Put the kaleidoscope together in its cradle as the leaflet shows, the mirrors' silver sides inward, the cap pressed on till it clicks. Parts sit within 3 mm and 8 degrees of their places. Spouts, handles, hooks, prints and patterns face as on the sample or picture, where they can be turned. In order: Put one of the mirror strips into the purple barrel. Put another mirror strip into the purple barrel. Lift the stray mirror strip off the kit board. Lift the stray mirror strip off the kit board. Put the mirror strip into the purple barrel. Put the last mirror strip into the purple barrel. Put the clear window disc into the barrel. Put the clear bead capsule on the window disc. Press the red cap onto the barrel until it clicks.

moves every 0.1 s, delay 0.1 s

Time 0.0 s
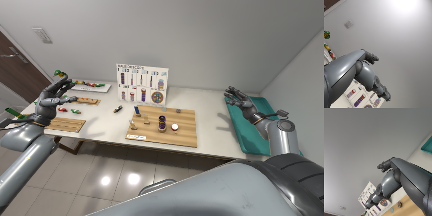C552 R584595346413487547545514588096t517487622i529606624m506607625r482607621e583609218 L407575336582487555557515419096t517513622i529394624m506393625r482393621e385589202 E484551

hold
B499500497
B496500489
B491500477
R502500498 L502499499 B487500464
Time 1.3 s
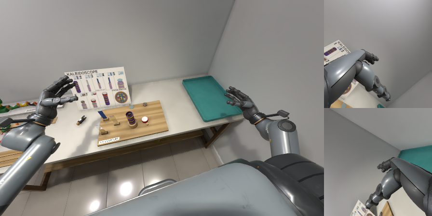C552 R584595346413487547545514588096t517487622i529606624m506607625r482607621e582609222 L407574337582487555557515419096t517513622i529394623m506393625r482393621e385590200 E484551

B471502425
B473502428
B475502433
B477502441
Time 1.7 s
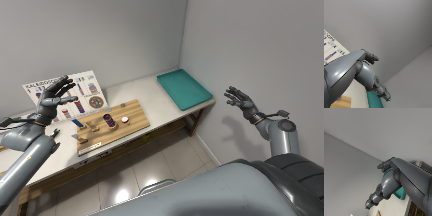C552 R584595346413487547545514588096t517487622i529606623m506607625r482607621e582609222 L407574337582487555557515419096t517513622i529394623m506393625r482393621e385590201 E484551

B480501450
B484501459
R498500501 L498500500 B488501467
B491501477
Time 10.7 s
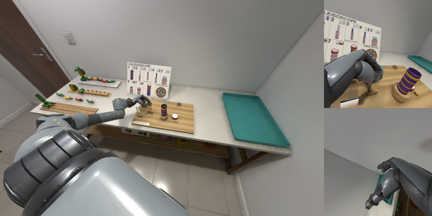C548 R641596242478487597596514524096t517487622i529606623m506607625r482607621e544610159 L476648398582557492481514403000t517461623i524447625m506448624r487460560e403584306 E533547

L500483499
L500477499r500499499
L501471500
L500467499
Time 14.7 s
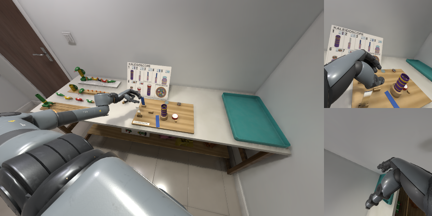C548 R641596242478487597596514524096t517487622i529606624m506607625r482607621e544610159 L457629389582556493483513402024t517473624i525432624m506433625r487460567e390568293 E533547

L464515503
L475516502
L487517500
L498514499
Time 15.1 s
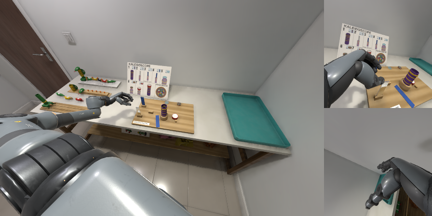C548 R641596242478487597596514524096t517487622i529606624m506607625r482607621e544610159 L443636390582556493483513402024t517473624i525432624m506433625r487460567e391570294 E533547

L504509499
L504505500
hold
hold
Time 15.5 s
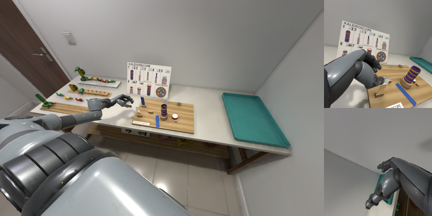C548 R641596242478487597596514524096t517487622i529606624m506607625r482607621e544610159 L444640390582556493483513402024t517473624i525432624m506433625r487460567e392573295 E533547

hold
L503502499501501500500t500495500i500503501m500506500
L506505498
L511509497i500505500
L516512497500501500500t500497499i500503499m500502499
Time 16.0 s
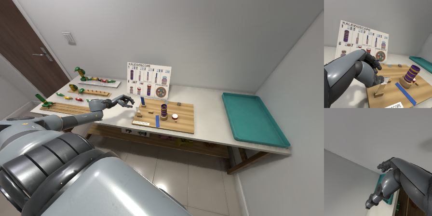C548 R641596242478487597596514524096t517487622i529606623m506607625r482607621e544610159 L446641389582557493482514403016t517469624i525435625m506438625r487460567e392574295 E533547

L517513497t500493498i500504498m500503498r500500498
L515512498501501500500t500499500i500503500m500503500r500500501
L512509497t500498501m500504501r500500501
L507505499i500502501r500500501
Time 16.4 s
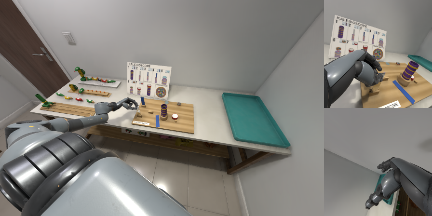C548 R641596242478487597596514524096t517487622i529606623m506607625r482607621e544610159 L453647388582556492481515403009t517465623i525439624m506441624r487460566e394579295 E533547

L503503499t500497500i500504500m500505500
Lt500495500i500505500m500506500
Li500505500
L500500500t500496500i500505500
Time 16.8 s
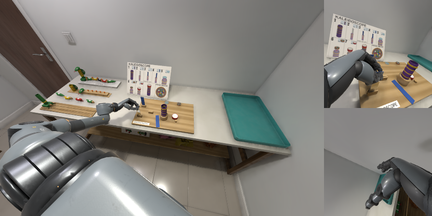C548 R641596242478487597596514524096t517487622i529606624m506607625r482607621e544610159 L454648388582556492481515403001t517462624i524444625m506447625r487460567e395580295 E533547

Li500502499m500503498
Lt501489496i500504498m500506497r500500498
Lt502482493i499507497m500509495r500500497
Lt502481492i499508497m500510495r500500497
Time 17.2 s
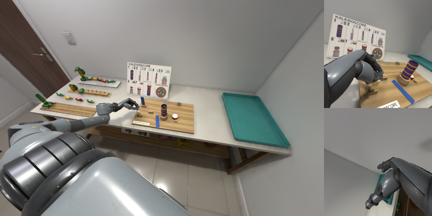C548 R641596242478487597596514524096t517487622i529606624m506607625r482607621e544610159 L454648388582557492481515403000t517461624i524445624m506448625r487460566e395580295 E533547

Lt502481492i499510496m500511494r500500497
Lr500500497
L500499500r500500497
L500496500t502482493r500500497
L500491500
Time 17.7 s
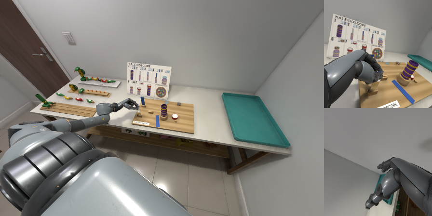C548 R641596242478487597596514524096t517487622i529606624m506607625r482607621e544610159 L454648388582556492481515403000t517460623i524446624m506448625r487460561e395580295 E533547

L500483499r500499497
L500476499
L500473499
L502473500m500510495r500499499
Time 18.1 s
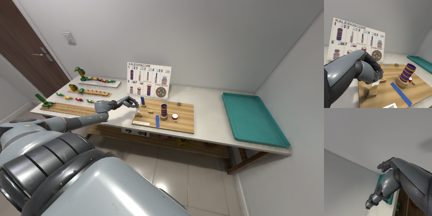C548 R641596242478487597596514524096t517487622i529606623m506607625r482607621e544610159 L454641387582557492481515403000t517460623i524446624m506448625r487459558e392575294 E533547

L509475500
L517477500
L528477499
L537477499
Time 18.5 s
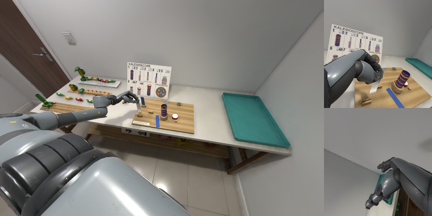C548 R641596242478487597596514524096t517487622i529606624m506607625r482607621e544610159 L458630387582557492481515403000t517460623i524446624m506448625r487458557e390568293 E533547

L542477499499501500500
L545476499
L545476499
L544476499
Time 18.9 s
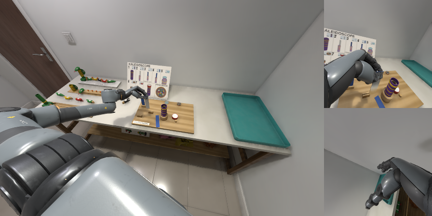C548 R641596242478487597596514524096t517487622i529606623m506607625r482607621e544610159 L476619387582557491480514403000t517460623i524446624m506448625r487458557e390565296 E533547

L542477499
L540479499
L534483499
L527488499
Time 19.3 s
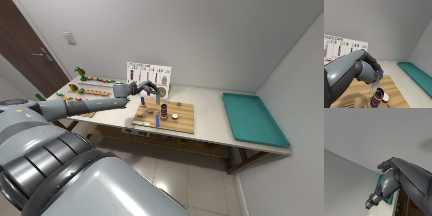C548 R641596242478487597596514524096t517487622i529606623m506607625r482607621e544610159 L495609386582557491480514403000t517460623i524446624m506448625r487458557e394563303 E533547

L517498499500500499500
L509508500
L504511500
L501510500
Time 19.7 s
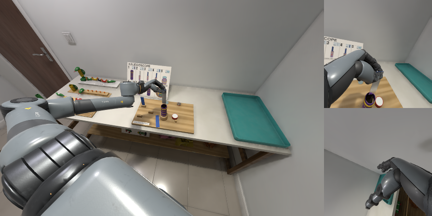C548 R641596242478487597596514524096t517487622i529606624m506607625r482607621e544610159 L503608386582556491480514403000t517460623i524446624m506448625r487458557e396566306 E533547

L500506500
hold
hold
hold
L499504501501500501500
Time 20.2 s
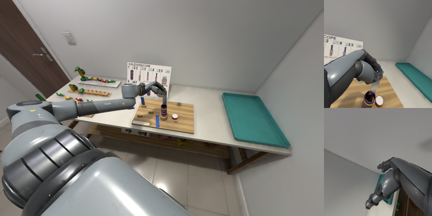C548 R641596242478487597596514524096t517487622i529606624m506607625r482607621e544610159 L504611386582556491480514403000t517460623i524446624m506448625r487458557e397569306 E533547

L499508503501501502500
L499509503501501501500
L500508503
L500508502
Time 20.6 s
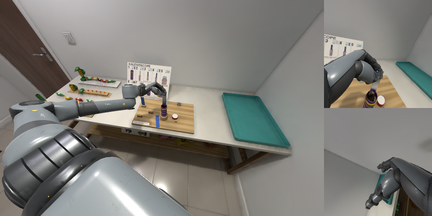C548 R641596242478487597596514524096t517487622i529606624m506607625r482607621e544610159 L503614387581557491479515403000t517460623i524446624m506448625r487458557e398570307 E533547

L500506502
L500504501
hold
hold
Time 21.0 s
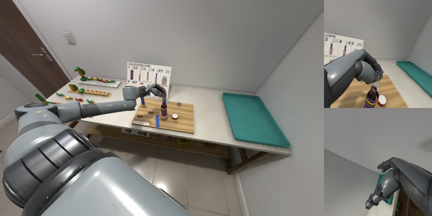C548 R641596242478487597596514524096t517487622i529606624m506607625r482607621e544610159 L504616388582557491479515403000t517460623i524446624m506448625r487458557e399572307 E533547

L500500500
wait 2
L500501500
L500502500500499500500
L501502500
L500503500
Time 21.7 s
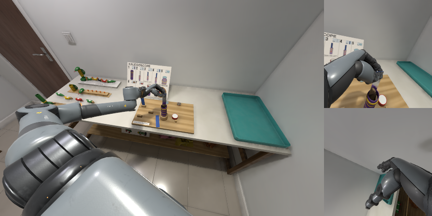C548 R641596242478487597596514524096t517487622i529606623m506607625r482607621e544610159 L504617388582557492479515403000t517460623i524446624m506448625r487458557e399573307 E533547

L500505500
L500505500
L500503500
hold
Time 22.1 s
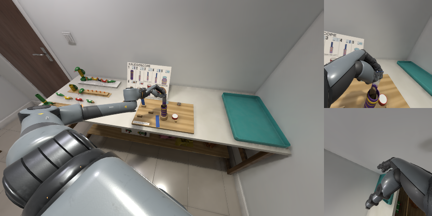C548 R641596242478487597596514524096t517487622i529606624m506607625r482607621e544610159 L504619388582557492479515403000t517460623i524446624m506448625r487458557e399574307 E533547

hold
hold
L500504500
L500510500
L500517500
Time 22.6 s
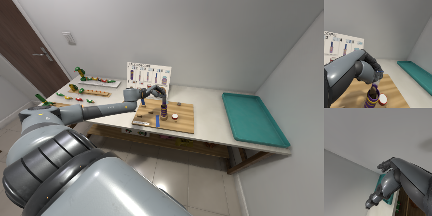C548 R641596242478487597596514524096t517487622i529606623m506607625r482607621e544610159 L504620388582557492480515403000t517460623i524446624m506448625r487458557e399575307 E533547

L500523500
L500526499
L500526499t502486495i499507498m500508496
L500520500t501495499i500502500m500503499
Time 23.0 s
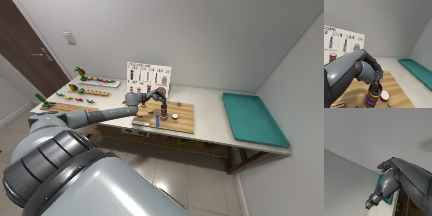C548 R641596242478487597596514524096t517487622i529606623m506607625r482607621e544610159 L504629387582557492479515403000t517460623i524446624m506448625r487458557e402582305 E533547

L500513500500500499500t500501500i500499500m500499500
L500506500t500501500m500499500
Lt500501499i500498499m500498499
Lt500502500i500498500m500498500
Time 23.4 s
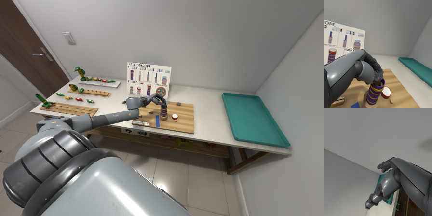C548 R641596242478487597596514524096t517487622i529606623m506607625r482607621e544610159 L504636387582556491479515403000t517462624i524444625m506447625r487458557e404587304 E533547

L500498500t500505500i501494500m500493500r500501501
L500495500t500507500i501493500m500491500r500501505
L500492500i500495500r500501505
L500486500r500501506
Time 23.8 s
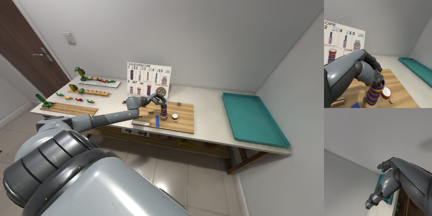C548 R641596242478487597596514524096t517487622i529606623m506607625r482607621e544610159 L504635387582556492479515403010t517466624i525439624m506441625r487459559e403586304 E533547

L500482500r500501505
L500485499
L500490499r500500502
L500495500
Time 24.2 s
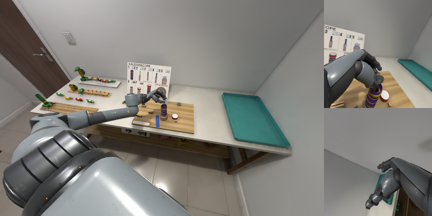C548 R641596242478487597596514524096t517487622i529606624m506607625r482607621e544610159 L504628387582556492479515403016t517469623i525437625m506437625r487460566e401582305 E533547

hold
L500500500
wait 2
Lt500505501i501494502m500503498
Lt499518502i502480503m500514486
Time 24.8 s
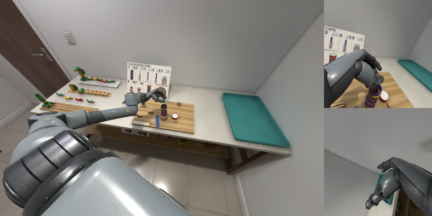C548 R641596242478487597596514524096t517487622i529606623m506607625r482607621e544610159 L504627387582556492480515403016t517470623i525437625m506437625r487460566e401581305 E533547

Lt500530501i503468501m500520468
Lt500534498i503469498m500515458
Lt500527496i502478496m500504468
Lm500499484
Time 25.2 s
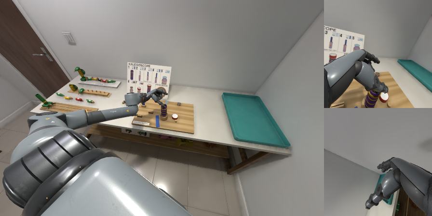C548 R641596242478487597596514524096t517487622i529606624m506607625r482607621e544610159 L504627387582556492480515403056t517502624i528402626m506458585r487460566e401581305 E533547

Lm500499494
hold
hold
L499500499500501502500t500491502i499506501
L498501497500503504500t501485502i499512501
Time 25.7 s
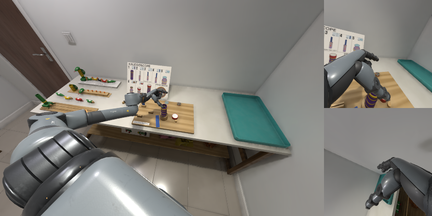C548 R641596242478487597596514524096t517487622i529606624m506607625r482607621e544610159 L504627387582556492480515403071t516513622i529395624m506456575r487460566e401581305 E533547

L497502495502505506500t501483498i499515499
L496504492503506508500t500487493i499513494
L496505489505508510500t500488486i499512487
L495505487506509512500t500489487i499511486
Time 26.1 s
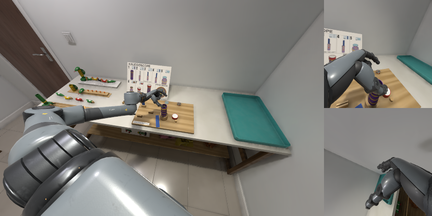C548 R641596242478487597596514524096t517487622i529606623m506607625r482607621e544610159 L502628385576564488472516405043t517494621i527412623m506456575r487460566e400574308 E533547

L494507486507510513500t500490492i499510491
L494508486508510513500t500499500i500501500
L495508487508510513500t500501499i500500499
L495508487508511514500t500499499i500502499
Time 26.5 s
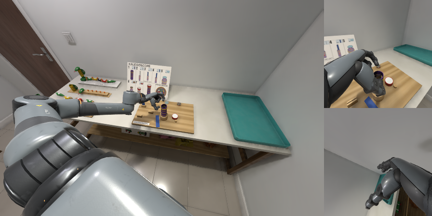C548 R641596242478487597596514524096t517487622i529606623m506607625r482607621e544610159 L499632379561578486455519413026t517483609i527425610m506456575r487460566e399565310 E533547

L495509487508511514500t500495497i499505497m500500499r500500499
L495509487509510513500t500500499i500503499m500500501r500500501
L495510488509510512500t500500499i500501500m500500501
L496511488509510512500t500498500i500502500m500500499r500500499
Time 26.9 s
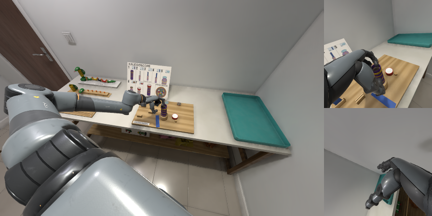C548 R641596242478487597596514524096t517487622i529606623m506607625r482607621e544610159 L496636373541591489438519424023t517481607i526427608m506456575r487460566e399556312 E533547

L497511490509510513500t500499500i500500501m500500499r500499500
L497512491509510512500t500499500i500501500r500500499
L498513491510510512500i500499500m500500501r500500501
L498515492510510512500
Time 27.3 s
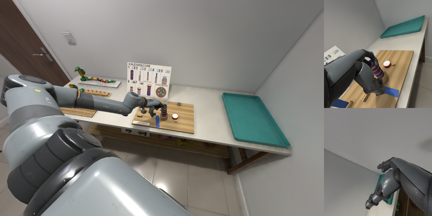C548 R641596242478487597596514524096t517487622i529606623m506607625r482607621e544610159 L494642369523597498424517437022t517481607i526428609m506456574r487459566e401552315 E533547

L499515494511511511500e509498509
L500517495511511510500e508503508
L500519497512510508500e506509506
Re500501501 L501520498513510507500e503515503
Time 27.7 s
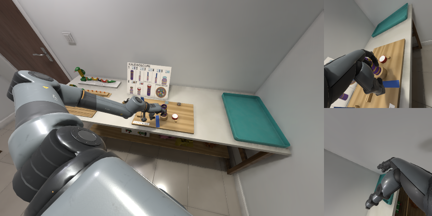C548 R641596242478487597596514524096t517487622i529606623m506607625r482607621e544610159 L493649367507599513412512453022t517480607i526427609m506456575r487460567e405551318 E533547

L500519498514510506500e501519500
L500520498513510506500e500521498
L500522498511508504500e500523497
L500523499509506503500e501526496
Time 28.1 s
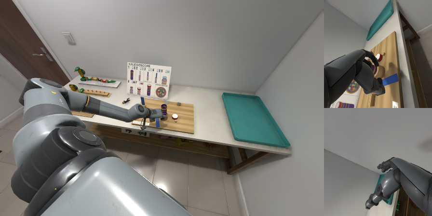C548 R641596242478487597596514524096t517487622i529606623m506607625r482607621e544610159 L493658366501595532405511470022t517480607i526427609m506456575r487460567e406559319 E533547

L500519500505504502500e500522495
L500513500e501514497
Le501506499
R500500500
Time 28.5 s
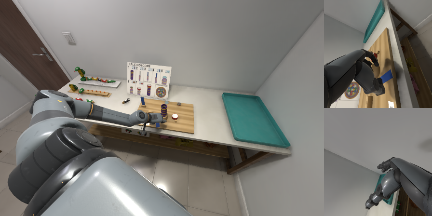C548 R641596242478487597596514524096t517487622i529606624m506607625r482607621e544610159 L493666366501592540403511478022t517480607i526427609m506456575r487460567e406568317 E533547

L500500500
hold
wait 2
L500503500
L499508500
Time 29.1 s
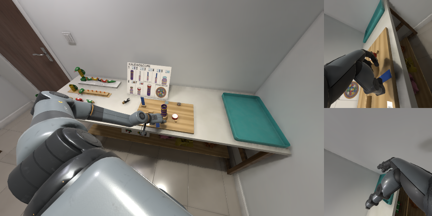C548 R641596242478487597596514524096t517487622i529606623m506607625r482607621e544611159 L493666366501592540403511477022t517480607i526427609m506456575r487460567e406568317 E533547

L499514500500501501500
L498518500
L499515501
L499510500t500498500i500503500
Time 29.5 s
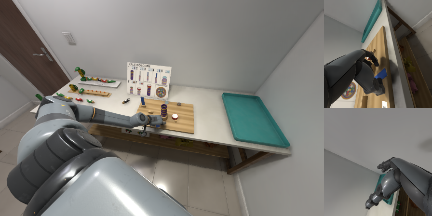C548 R641596242478487597596514524096t517487622i529606623m506607625r482607621e544611159 L492672367500592540403510478022t517480607i526427609m506456575r487460567e406574316 E533547

L500505500t500496500i500505500
Lt500496500
Lt500496500i499505500
L501501500i499505500
